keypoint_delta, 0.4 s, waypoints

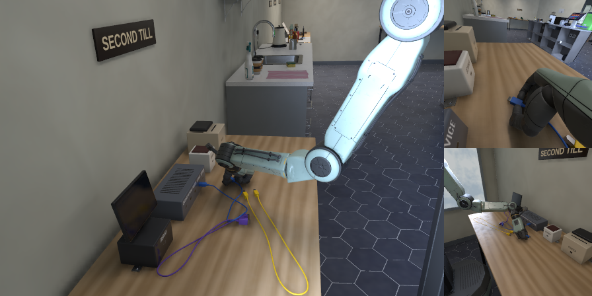R 7 670 1255, -31 88 36, 76 0 65, 5, tips 23 38 128, 24 73 130, 8 52 90, -13 48 80. Base. Camera 668, -2 38 92, 100 5 0

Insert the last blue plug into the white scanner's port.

R500503501505501503498501496t503527485i505475484m500500494r500500495 B500500500
